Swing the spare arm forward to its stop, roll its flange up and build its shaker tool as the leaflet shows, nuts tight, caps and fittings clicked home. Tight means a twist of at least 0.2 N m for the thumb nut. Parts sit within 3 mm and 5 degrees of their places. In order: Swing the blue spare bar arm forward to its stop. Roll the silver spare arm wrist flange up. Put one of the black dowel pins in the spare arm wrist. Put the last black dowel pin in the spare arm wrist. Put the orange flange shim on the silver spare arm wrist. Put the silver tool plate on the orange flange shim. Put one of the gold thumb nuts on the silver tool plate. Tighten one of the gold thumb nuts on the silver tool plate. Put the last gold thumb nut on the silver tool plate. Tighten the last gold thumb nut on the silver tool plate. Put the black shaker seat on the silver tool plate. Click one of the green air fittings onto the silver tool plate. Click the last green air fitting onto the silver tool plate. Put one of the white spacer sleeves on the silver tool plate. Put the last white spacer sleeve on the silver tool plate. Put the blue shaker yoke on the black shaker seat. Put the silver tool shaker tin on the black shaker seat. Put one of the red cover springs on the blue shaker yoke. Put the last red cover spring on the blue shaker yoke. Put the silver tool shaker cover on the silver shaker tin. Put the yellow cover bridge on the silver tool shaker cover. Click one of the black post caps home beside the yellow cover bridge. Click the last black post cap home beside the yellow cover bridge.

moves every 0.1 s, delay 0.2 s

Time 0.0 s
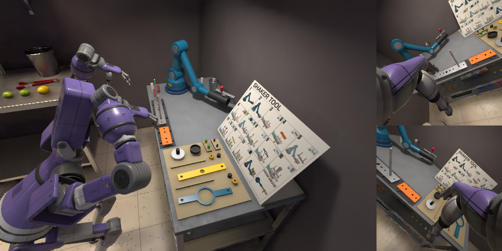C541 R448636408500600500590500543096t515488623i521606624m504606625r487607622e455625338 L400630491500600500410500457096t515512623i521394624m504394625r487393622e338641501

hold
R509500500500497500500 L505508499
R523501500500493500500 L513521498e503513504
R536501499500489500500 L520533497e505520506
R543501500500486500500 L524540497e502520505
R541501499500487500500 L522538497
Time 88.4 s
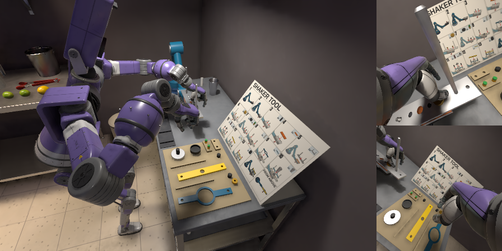C541 R498621391500600500591500541011t515529624i515565625m506543574r490540566e445597316 L513656477505598480403500476025t521481624i515425626m506457574r490460566e430621532

L496500513t495500500
L501500514t495498500
L506500513t495495500
L509500510t497494500
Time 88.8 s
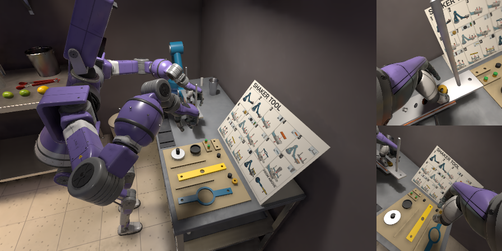C541 R498621391500600500591500541011t515529624i515565625m506543574r490540566e445597316 L510656481505598480403500476032t517488625i515425626m506457574r490460566e427621535

L511500504t499492499e505495497
L512500498t501493499
L511500493t503493499
L508501489t503496500
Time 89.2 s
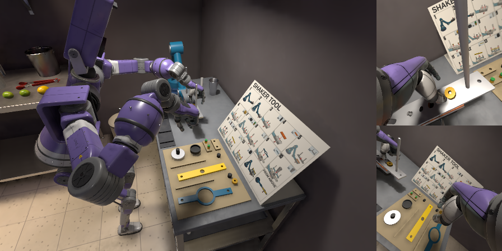C541 R498620391500600500591500541011t515529624i515565625m506543574r490540566e445596316 L514656485505598480403500476027t511483624i515425626m506457574r490460566e428619534

L504500486t505497500
L501500484t507500501
L499501488t508504501
L498501494t508508502
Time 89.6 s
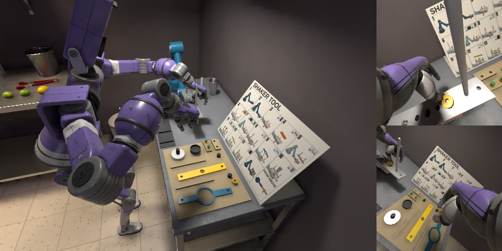C541 R498621391500600500591500541011t515529624i515565625m506543574r490540566e445597316 L517655481505598480403500476017t510473623i515425626m506457574r490460566e432620531

Lt505509501
L498501499t502510501
Lt500510501
Lt498510501
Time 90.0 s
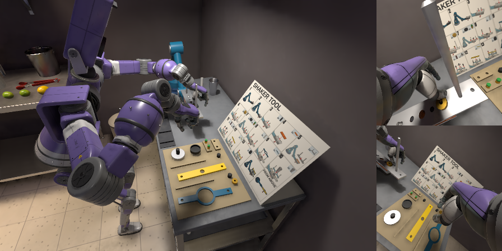C541 R498621391500600500591500541011t515529624i515565625m506543574r490540566e445597316 L517655479505598480403500476019t519475624i515425626m506457574r490460566e432620530

Lt497510501
Lt496510501
Lt495510500
Lt494510500
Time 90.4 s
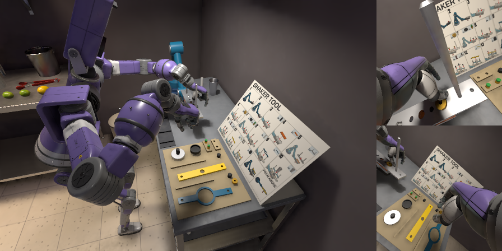C541 R498621391500600500591500541011t515529624i515565625m506543574r490540566e445597316 L517655478505598479403500476022t520478624i515425626m506457574r490460566e432620530

Lt493510500
Lt492510500
Lt491510500
Lt490510500
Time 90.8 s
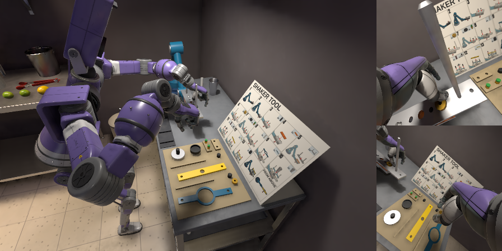C541 R498621391500600500591500541011t515529624i515565625m506543574r490540566e445597316 L517655478505598479403500475023t519479624i515425626m506457574r490460566e432620530

L495501500t490510500
L493502499t490510500
L492502499t490511500
L492502500t489511500
L492502501
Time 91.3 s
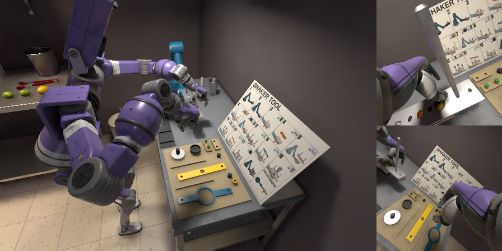C541 R498621391500600500591500541011t515529624i515565625m506543574r490540566e445597316 L516655477506598479403500475023t517479624i515425626m506457574r490460566e432620530

L492502503t490507499
L493501504t491503499
L493501504t492499499
L494501504t494496499
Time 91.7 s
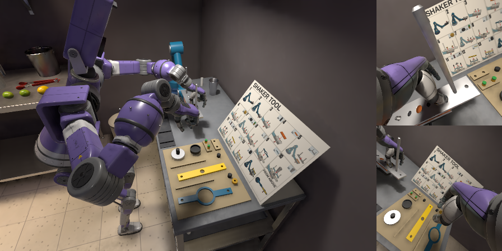C541 R498621391500600500591500541011t515529624i515565625m506543574r490540566e445597316 L513656476505598479403500475033t513489625i515425626m506457574r490460566e431621531

L495500505t496494500
L496500507t498492500
L497500506t501491500
L497500506t502490499
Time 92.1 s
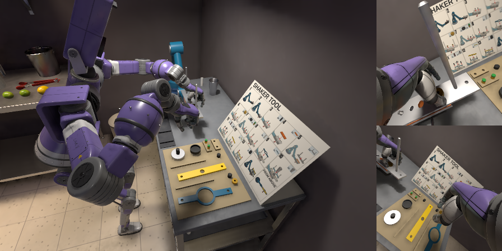C541 R498621391500600500591500541011t515529624i515565625m506543574r490540566e445597316 L511656478505598480403500475033t508489624i515425626m506457574r490460566e429621533

L498500506t503490499
L500500507t503490499
L501500508t502490499
L502500508t501489499
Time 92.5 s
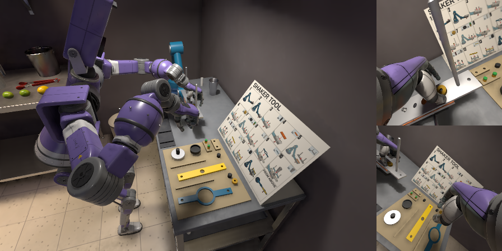C541 R498621391500600500591500541011t515529624i515565625m506543574r490540566e445597316 L510656480505598480403500476029t512485625i515425626m506457574r490460566e427621534

L502499509
L503499508t500488498
L505500507t500487498
L506500506
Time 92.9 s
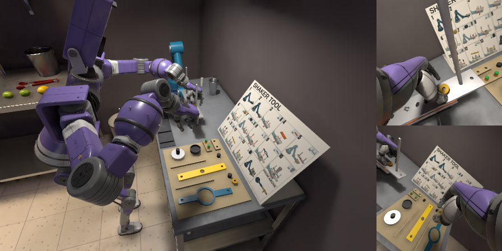C541 R498621391500600500591500541011t515529624i515565625m506543574r490540566e445597316 L510656482505598480403500476028t515484625i515425626m506457574r490460566e426620535

L507499505t500487498
L507499503t502488498
L506500500t503494499
L506500499t503499500
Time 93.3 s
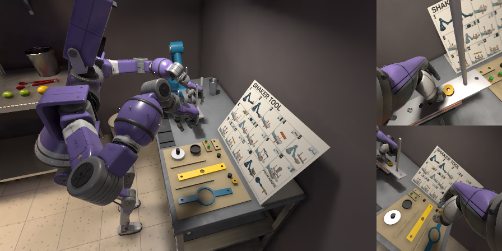C541 R498621391500600500591500541011t515529624i515565625m506543574r490540566e445597316 L512656485505598480403500476019t513475623i515425626m506457574r490460566e427620535

L506500499t502503501
L505500498t502505501
L504500497t502506501
L504500495t502506501
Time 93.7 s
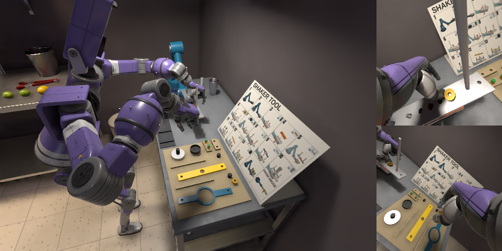C541 R498621391500600500591500541011t515529624i515565625m506543574r490540566e445597316 L515656484505598480403500476016t514472623i515425626m506457574r490460566e428620533

L504500493t503506501
L503501492t505505501
L502501492t507505501e505497497
L500500499t510504502e500500500
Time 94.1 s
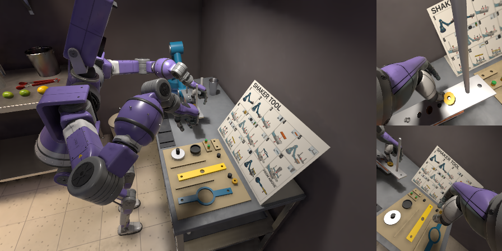C541 R498621391500600500591500541011t515529624i515565625m506543574r490540566e445597316 L516656483505598480403500476022t510478623i515425626m506457574r490460566e430620532

L500501500t512504502
Lt512504501
Lt511503501
Lt512503500
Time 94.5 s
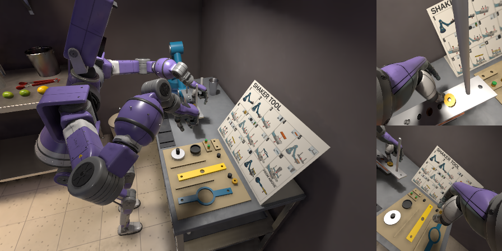C541 R498621391500600500591500541011t515529624i515565625m506543574r490540566e445597316 L517655484505598480403500476024t512480625i515425626m506457574r490460566e430620532

hold
L500501496500499500500t512503500
L496496494501495501500t512503500
L491491492502491502500t513502500
L487490487503488502500
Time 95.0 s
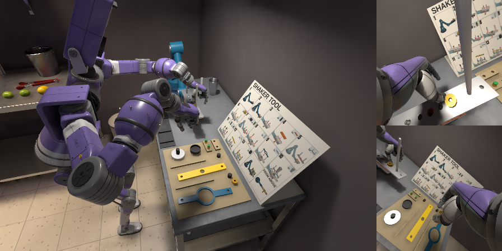C541 R498621391500600500591500541011t515529624i515565625m506543574r490540566e445597316 L516655484505598481404500473023t513479624i515425626m506457574r490460566e430620532

L483494483504486503500t513507501
L481495480504485503500t514513502
L480502483506484504500t506514502
L488504491506484504500t496504501
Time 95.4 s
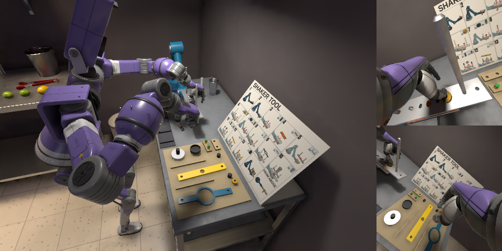C541 R498621391500600500591500541011t515529624i515565625m506543574r490540566e445596316 L510652480505599487410499456024t525480624i515425626m506457574r490460566e434619529

L495506497506484504500t491498500
L498507498506485503500t491496500
L499507498505486503500t494496499
L500505499504490503500
